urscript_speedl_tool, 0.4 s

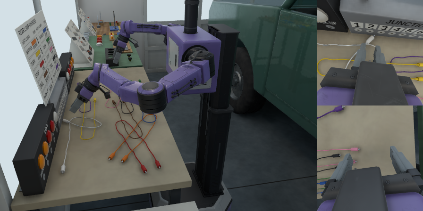R -270 506 1601, -42 91 -8, -18 0 98, 94. L -376 554 1041, -63 77 -7, -11 1 99, 23. Base. Camera 626, 0 46 89, 100 0 0

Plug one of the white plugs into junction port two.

speedl(in_tool([0.000, 0.000, 0.000, 0.00, 0.00, 0.00]), a=5) # right
rq_move(0) # right
speedl(in_tool([-0.023, -0.033, -0.012, -0.32, -0.32, 0.49]), a=5) # left
rq_move(185) # left
set_base([0.000, 0.000, 0.000])
